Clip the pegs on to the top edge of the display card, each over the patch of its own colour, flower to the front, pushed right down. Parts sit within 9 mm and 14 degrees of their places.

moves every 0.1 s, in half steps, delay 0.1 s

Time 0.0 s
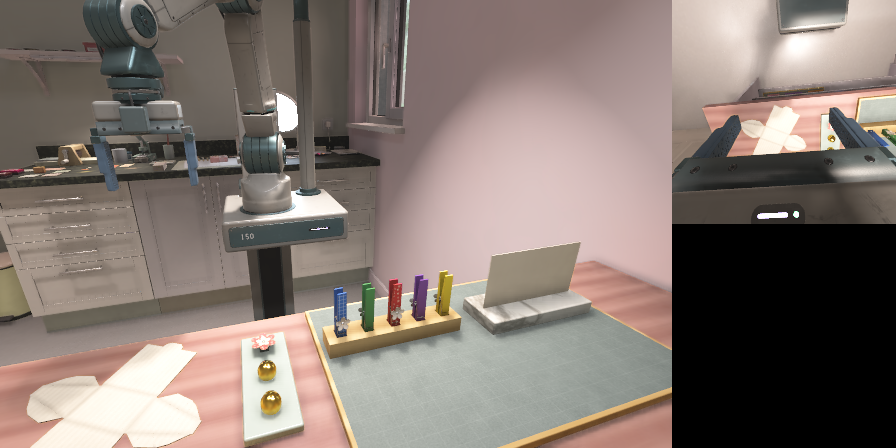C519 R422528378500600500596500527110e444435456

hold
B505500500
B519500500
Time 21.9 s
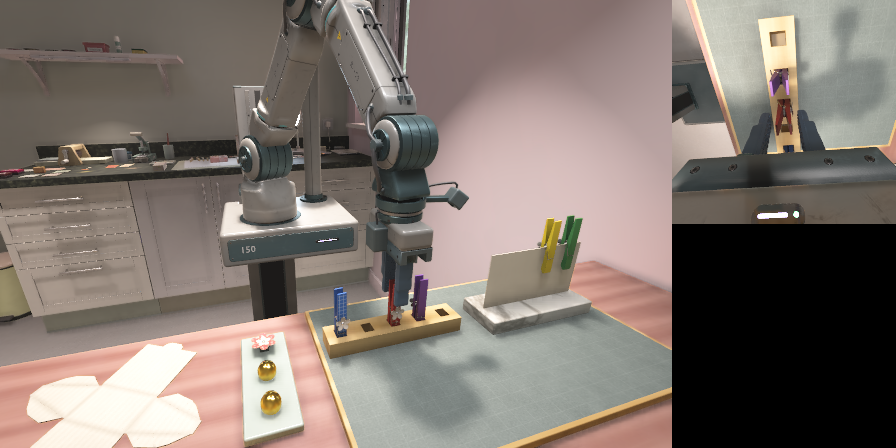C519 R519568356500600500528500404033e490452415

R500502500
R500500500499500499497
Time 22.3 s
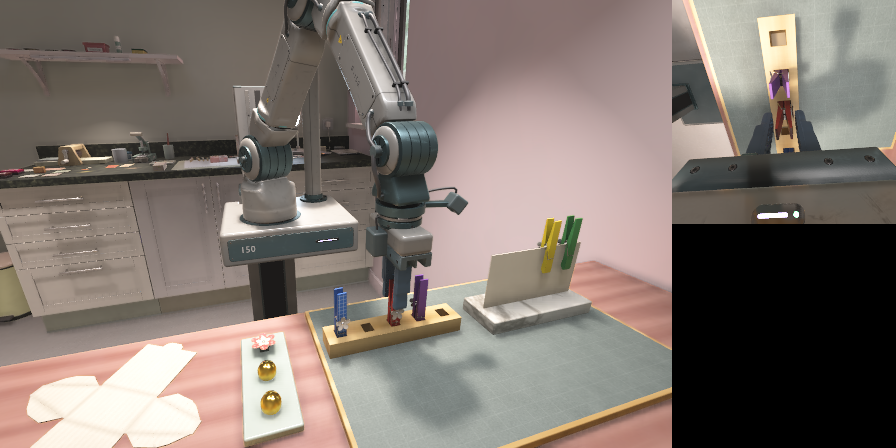C519 R519569356500600500528500404027e490452414

hold
R500500500500500500497
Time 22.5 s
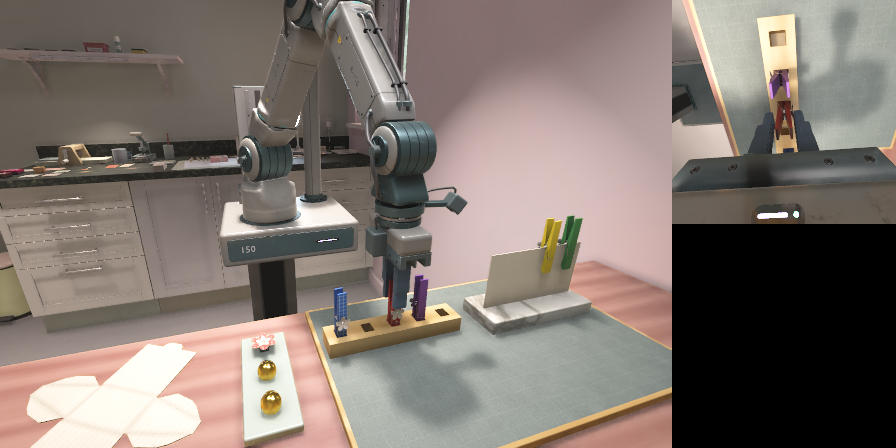C519 R519569356500600500528500404024e490452414

hold
R499498499500500500497
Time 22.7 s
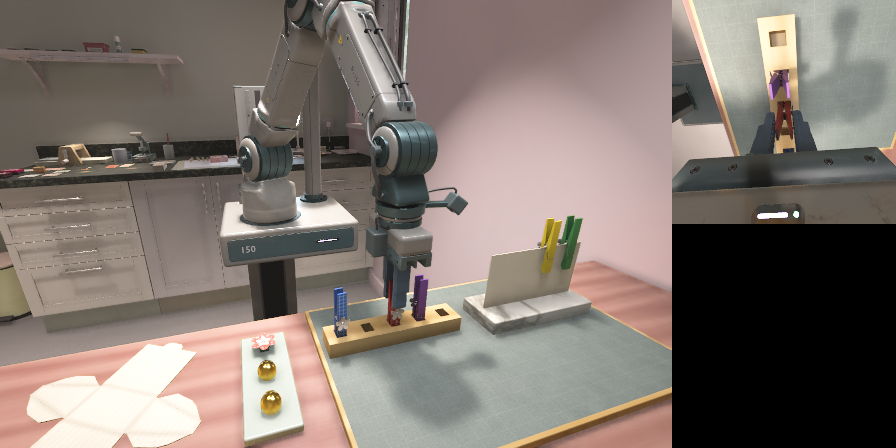C519 R519570356500600500528500404021e490452414

hold
R500500500500500500497
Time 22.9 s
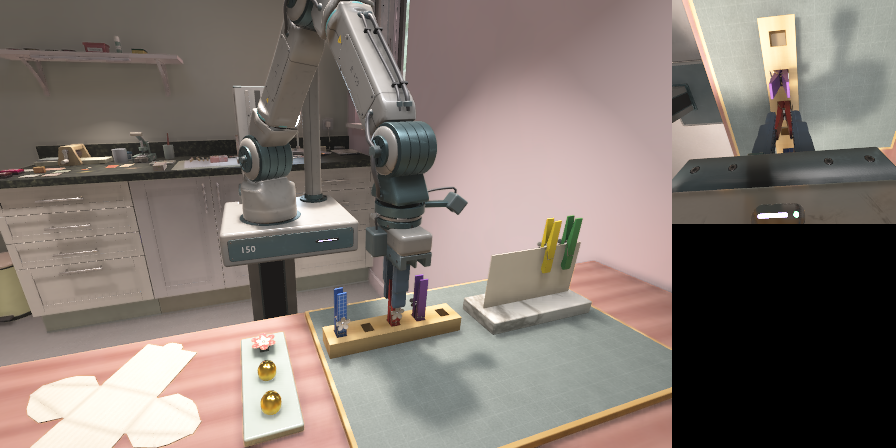C519 R519569356500600500528500404018e490452414

hold
hold
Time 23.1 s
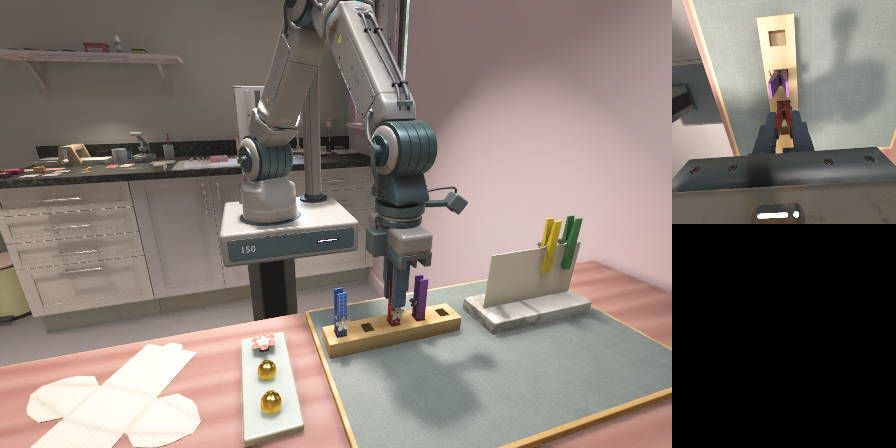C519 R519569356500600500528500404017e490452414

R500486500500500500496
R500468500500500500509
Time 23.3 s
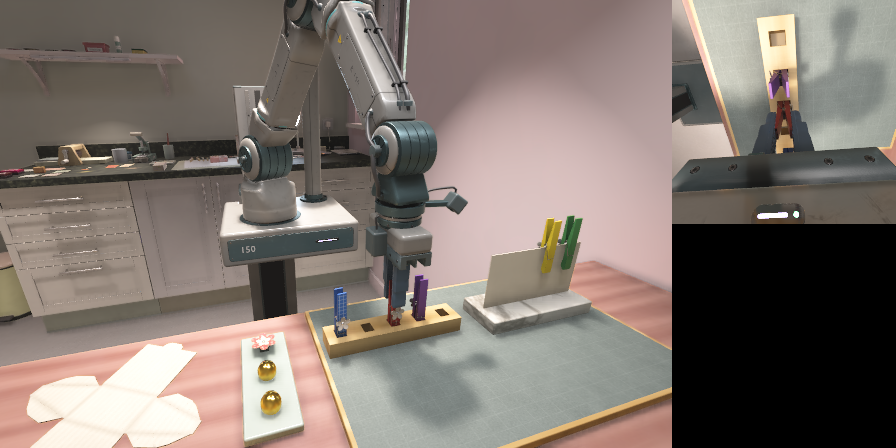C519 R519569356500600500528500404017e490452414

R500442500500498500500
R500426500500492500500
